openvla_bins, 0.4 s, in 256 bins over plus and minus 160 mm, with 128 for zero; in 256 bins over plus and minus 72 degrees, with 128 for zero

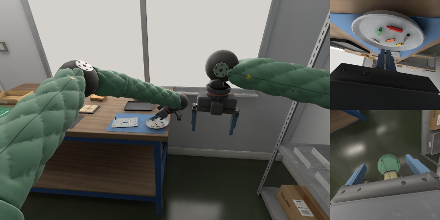R 157 63 560, 0 88 47, 98 9 -17, 110. L -70 48 991, -71 44 55, -36 45 -82, 4. Camera 551, 0 -88 -47

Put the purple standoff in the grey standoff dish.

127 128 128 128 128 128 255 127 138 135 128 129 128 33
